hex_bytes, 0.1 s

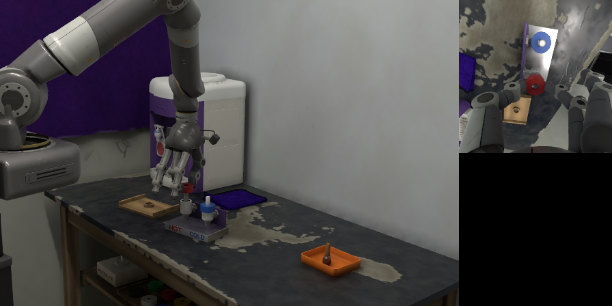R -111 498 1665, 0 100 0, -53 0 -85, 32, tips 0 -29 175, 30 94 176, 0 26 177, -30 99 175. Base. Camera 635, 1 24 97, 100 -2 0

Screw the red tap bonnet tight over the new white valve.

8047FF825800800800E30800800800800800800800800800800800800800800800
